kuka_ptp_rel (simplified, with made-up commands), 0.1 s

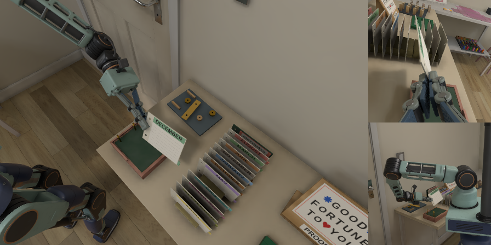R joints -17 78 -45 101 -19 45 -79, 323 -361 131, -52 -75 -40, -82 32 47, 2. Torso joints 422. Base. Camera 56 -579 676, 49 17 -86, 35 -94 2

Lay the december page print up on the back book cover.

PTP_REL {A1 0.50, A2 0.12, A3 1.36, A4 -1.09, A5 -0.79, A6 2.52, A7 -2.70}
GRIP(0.2)
